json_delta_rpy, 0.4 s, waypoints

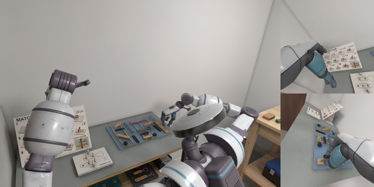R 570 -355 82, 7 7 -99, 65 75 10, 5, tips 21 39 153, 24 76 155, 8 54 93. L 659 397 449, 24 -8 -97, -97 -4 -24, 119, tips 22 14 152, 30 -130 154, 6 -130 154. Base. Camera -164 690 884, 64 -65 -40, -70 -71 3

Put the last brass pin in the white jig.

{"right": {"position": {"x": 0.4, "y": 0.7, "z": -31.3}, "rotation": {"roll": -0.4, "pitch": 0.1, "yaw": 0.0}, "thumb": {"thumb_x": 0.0, "thumb_y": 0.1, "thumb_z": 0.0}, "index": {"index_x": -0.1, "index_y": 0.1, "index_z": 0.0}, "middle": {"middle_x": -0.1, "middle_y": 0.0, "middle_z": 0.2}}, "left": {"position": {"x": 0.3, "y": 0.4, "z": -0.2}}, "base": {"forward": -0.1, "left": -0.1, "turn_left": 0.0}}
